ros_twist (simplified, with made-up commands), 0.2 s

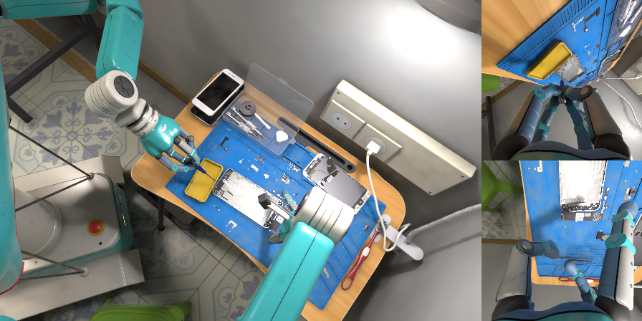R 640 -271 80, 0 0 -100, 99 -14 0, 16, tips 0 -15 111, 93 0 111, 0 14 111, -95 0 110. L 483 -56 93, 49 -48 -72, 66 75 -4, 4, tips 0 9 123, 8 0 123, 0 -9 123, -10 0 123. Base. Camera 474 -329 785, 15 33 -93, 95 -30 5

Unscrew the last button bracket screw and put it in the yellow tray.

right_twist: {linear: {x: 0.000, y: 0.000, z: 0.000}, angular: {x: 0.00, y: 0.00, z: 0.00}}
right_gripper: {position: 0.016}
right_thumb: {thumb_x: 0.000, thumb_y: 0.000, thumb_z: 0.000}
right_index: {index_x: 0.000, index_y: 0.000, index_z: 0.000}
right_middle: {middle_x: 0.000, middle_y: 0.000, middle_z: 0.000}
right_ring: {ring_x: 0.000, ring_y: 0.000, ring_z: 0.000}
left_twist: {linear: {x: 0.062, y: -0.039, z: 0.014}, angular: {x: 0.37, y: 0.40, z: 0.01}}
left_gripper: {position: 0.000}
left_thumb: {thumb_x: 0.000, thumb_y: 0.000, thumb_z: 0.000}
left_index: {index_x: 0.000, index_y: 0.000, index_z: 0.000}
left_middle: {middle_x: 0.000, middle_y: 0.000, middle_z: 0.000}
left_ring: {ring_x: 0.000, ring_y: 0.000, ring_z: 0.000}
cmd_vel: {linear: {x: 0.000, y: 0.000}, angular: {z: 0.00}}
